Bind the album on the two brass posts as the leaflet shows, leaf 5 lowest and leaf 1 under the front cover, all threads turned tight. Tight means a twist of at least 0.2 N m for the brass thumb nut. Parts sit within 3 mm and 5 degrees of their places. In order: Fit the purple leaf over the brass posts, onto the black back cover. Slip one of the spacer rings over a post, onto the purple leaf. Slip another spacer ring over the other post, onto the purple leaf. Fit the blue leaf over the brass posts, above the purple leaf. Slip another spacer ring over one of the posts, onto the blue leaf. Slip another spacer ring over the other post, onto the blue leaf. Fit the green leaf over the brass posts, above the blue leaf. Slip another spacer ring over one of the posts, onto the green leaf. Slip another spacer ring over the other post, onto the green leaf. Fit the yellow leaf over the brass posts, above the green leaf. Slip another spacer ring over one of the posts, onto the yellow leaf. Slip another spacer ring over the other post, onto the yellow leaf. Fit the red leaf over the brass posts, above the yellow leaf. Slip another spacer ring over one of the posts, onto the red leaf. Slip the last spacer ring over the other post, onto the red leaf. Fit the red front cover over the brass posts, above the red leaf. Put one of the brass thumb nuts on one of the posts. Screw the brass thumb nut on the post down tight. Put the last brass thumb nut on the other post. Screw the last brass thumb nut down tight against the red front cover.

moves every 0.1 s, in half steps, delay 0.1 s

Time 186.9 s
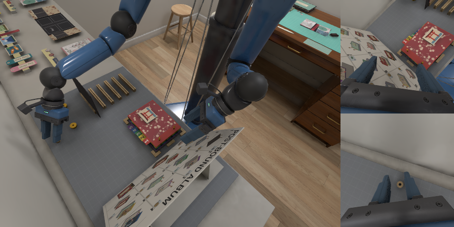C555 R399654323481579442405500530034e462588415 L521620319437577486519532593094e581611395

R499532502
R500528502
R500516502
R500506500
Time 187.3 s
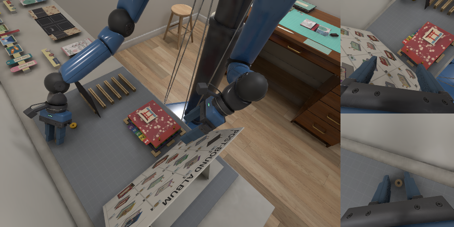C555 R399661324482579442405500530034e460586413 L521620319437577486519532593094e581611395

hold
hold
R500500500500502500474
hold
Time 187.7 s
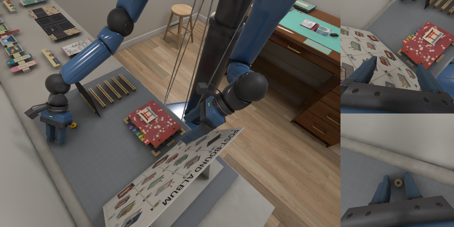C555 R399662324481579442405500531034e460586413 L521620319437577486519532593094e581611395

hold
hold
hold
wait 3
R500494500
